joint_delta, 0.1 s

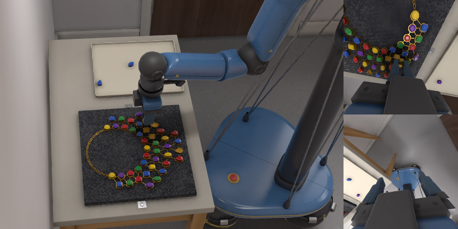R joints -27 28 86 0 -114 27, 532 11 141, 0 0 -100, 0 -100 0, 94. L joints 48 5 104 0 -109 -9, 335 496 61, 0 0 -100, 62 -78 0, 14. Torso joints 760. Base. Camera -69 1438 1387, 21 -58 -79, -90 -44 9

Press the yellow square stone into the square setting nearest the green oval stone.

L520500495500504445486 B500500500
